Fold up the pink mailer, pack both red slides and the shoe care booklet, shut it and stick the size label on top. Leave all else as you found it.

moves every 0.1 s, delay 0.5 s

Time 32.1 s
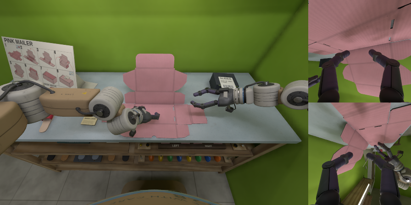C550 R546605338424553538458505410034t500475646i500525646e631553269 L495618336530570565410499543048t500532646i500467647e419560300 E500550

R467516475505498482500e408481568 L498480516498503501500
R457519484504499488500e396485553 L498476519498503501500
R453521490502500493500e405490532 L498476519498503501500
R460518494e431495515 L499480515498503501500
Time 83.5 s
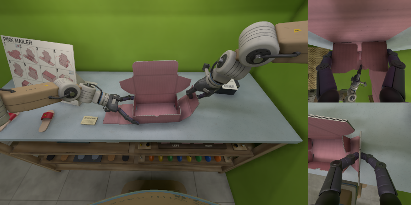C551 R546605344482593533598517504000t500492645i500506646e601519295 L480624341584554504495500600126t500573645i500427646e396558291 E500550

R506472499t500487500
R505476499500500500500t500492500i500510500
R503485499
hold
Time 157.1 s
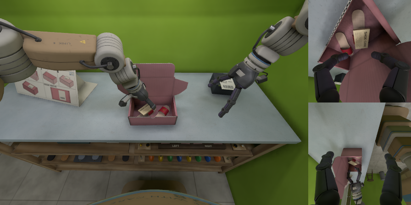C550 R560588328465594501497500400126t500425646i500574647e617517284 L492610342525593526430499571054t500536634i500465634e427527303 E500550

L467477472
L459484465
L464492469
L480496483
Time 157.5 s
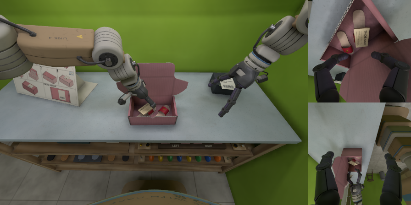C551 R560587328465594501497499400126t500425646i500574647e616517284 L492609341525594525430500571054t500536634i500465634e427526302 E500550

L494499495
hold
hold
Lt500501501i500498501
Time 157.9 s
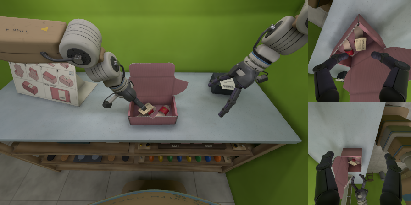C550 R560587328465594501497500400126t500425646i500574647e617517284 L480602331525593526430499571054t500536634i500465634e413521299 E500550

Lt500509507i500491507
Lt500520512i500477512
Lt500531511i500469511
Lt500525506i500473505
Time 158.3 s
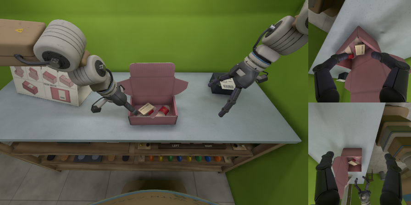C550 R560587328465594501497499400126t500425646i500574647e617517284 L475601328525593525430500571054t500536634i500465634e408521298 E500550

Lt500515501i500483500
Lt500509499
Lt500505499i500497500
hold
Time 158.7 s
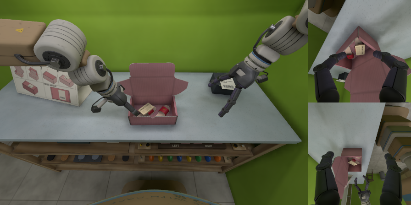C550 R560587328465594501497500400126t500425646i500574647e617517284 L475601328525594525430500571073t500545641i500455642e408521298 E500550

hold
R497498501t500508500i500492500 L497496499t500492500i500510500
R494497504t500513500i500488500 L493493500t500487500i500512500
R492497507t500512500 L490490501500502500500t500488500i500511500
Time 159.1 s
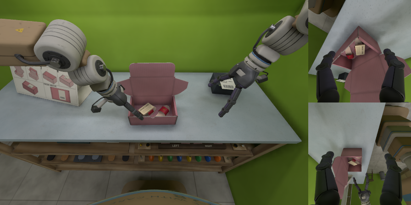C550 R560587328465594501497500400126t500425646i500574647e617517284 L475601327525594525430500571126t500572647i500427646e408521298 E500550

R491496509t500509500i500490499 L488487501500504500500t500491500i500511500
R490496509t500506500i500490499 L488486501500506500500t500494500i500511500
R490496509t500505500i500489500 L488487501500508501500t500495500i500511500
R490496509t500505500i500488500 L489487502500510501500t500495500i500511500
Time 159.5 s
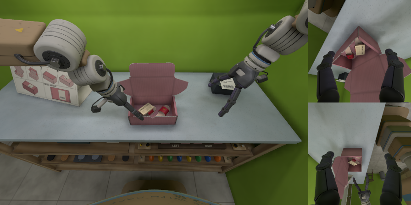C550 R559587329465594501497500400126t500427646i500572647e616517284 L475601328525594525430500571126t500573646i500428647e407521298 E500550

R491496509t500506500i500488500 L489487502499510501500t500494500i500511500
R491497509t500507500i500488500 L489487504499510501500t500493500i500511500
R491497509500499500500t500508500i500488500 L489488506500510500500t500492500i500512500
R490496509t500508500i500488500 L491488507500510500500t500492500i500512500
